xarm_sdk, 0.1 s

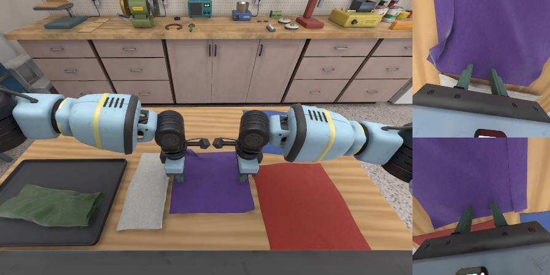R 437 -117 874, 0 -1 -100, 100 -1 0, 39. L 437 86 874, 0 0 -100, -100 1 0, 38. Base. Head 0 49. Camera 169 0 1356, 66 0 -75, 0 -100 0
right.set_servo_cartesian([437.0, -116.7, 874.3, 179.8, 0.5, 89.7])
right.set_gripper_position(304)
left.set_servo_cartesian([436.8, 85.6, 873.8, -179.9, -0.2, -90.7])
left.set_gripper_position(294)
base.move(0.0, 0.0, 0.0)
head.move(-0.1, 48.7)

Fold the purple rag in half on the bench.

right.set_servo_cartesian([437.0, -116.6, 870.2, 179.9, 1.0, 89.7])
right.set_gripper_position(266)
left.set_servo_cartesian([435.8, 85.6, 869.7, -180.0, -0.2, -90.8])
left.set_gripper_position(240)
base.move(0.0, 0.1, 0.0)
